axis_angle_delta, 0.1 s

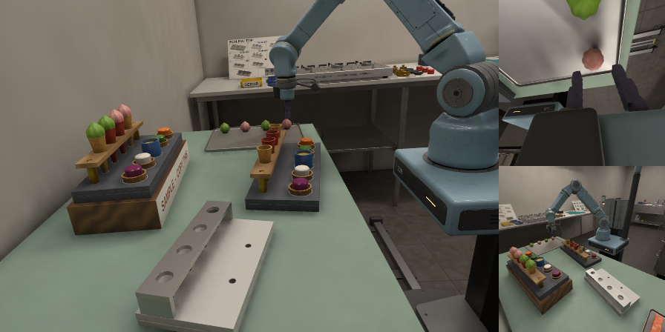R 464 -297 918, 0 1 -100, 0 -100 -1, 41. Base. Camera 529 814 1186, 6 -93 -37, -100 -4 -8

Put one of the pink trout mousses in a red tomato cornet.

position: 0.3 -0.1 -1.7
